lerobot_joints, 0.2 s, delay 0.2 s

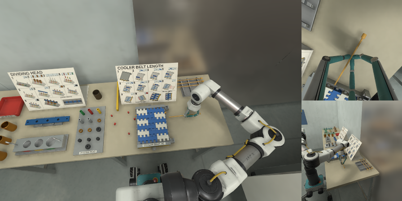R joints 74 69 -74 106 -97 91 36, 462 -320 39, 1 0 -100, -100 0 -1, 2, tips 0 -10 200, 5 4 199, -5 4 199. Torso joints 365. Base. Head -6 60. Camera 68 -17 993, 49 -4 -87, -10 -99 -1
{"j1.pos": 73.7, "j2.pos": 69.0, "j3.pos": -73.8, "j4.pos": 106.1, "j5.pos": -97.1, "j6.pos": 91.0, "j7.pos": 36.3, "grip.pos": 1, "thumb_x.pos": 0.0, "thumb_y.pos": -9.9, "thumb_z.pos": 199.7, "index_x.pos": 5.3, "index_y.pos": 4.1, "index_z.pos": 199.2, "middle_x.pos": -4.6, "middle_y.pos": 4.2, "middle_z.pos": 199.4, "t1.pos": 365.2, "forward.pos": 0.0, "left.pos": 0.0, "turn_left.pos": 0.0, "pan.pos": -5.7, "tilt.pos": 60.2}

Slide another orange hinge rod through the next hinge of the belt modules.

{"j1.pos": 73.1, "j2.pos": 68.2, "j3.pos": -74.0, "j4.pos": 106.4, "j5.pos": -97.3, "j6.pos": 90.6, "j7.pos": 37.7, "grip.pos": 0, "thumb_x.pos": 0.0, "thumb_y.pos": -2.8, "thumb_z.pos": 197.0, "index_x.pos": -0.9, "index_y.pos": -0.8, "index_z.pos": 196.3, "middle_x.pos": 2.4, "middle_y.pos": -0.9, "middle_z.pos": 196.3, "t1.pos": 365.2, "forward.pos": 0.1, "left.pos": 0.1, "turn_left.pos": 0.0, "pan.pos": -5.7, "tilt.pos": 60.2}
